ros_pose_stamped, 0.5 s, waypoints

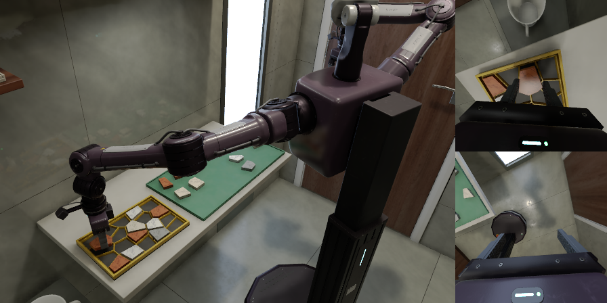R 355 -364 313, 0 0 -100, 0 -100 0, 110. L 268 712 48, 0 -1 -100, 99 -13 0, 49. Base. Camera -572 862 908, 67 -48 -56, -56 -82 3
right_pose: {position: {x: 0.3551, y: -0.3643, z: 0.3132}, orientation: {x: -1.000, y: 0.000, z: 0.001, w: 0.000}}
right_gripper: {position: 0.1100}
left_pose: {position: {x: 0.2677, y: 0.7116, z: 0.0481}, orientation: {x: 0.750, y: 0.661, z: -0.002, w: 0.002}}
left_gripper: {position: 0.0494}
base: {forward: 0.0000, left: 0.0000, turn_left: 0.000}

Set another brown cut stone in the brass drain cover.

right_pose: {position: {x: 0.3545, y: -0.3645, z: 0.3133}, orientation: {x: -1.000, y: 0.000, z: 0.000, w: 0.001}}
left_pose: {position: {x: 0.2681, y: 0.7138, z: 0.0479}, orientation: {x: 0.747, y: 0.664, z: 0.001, w: 0.001}}
left_gripper: {position: 0.0412}
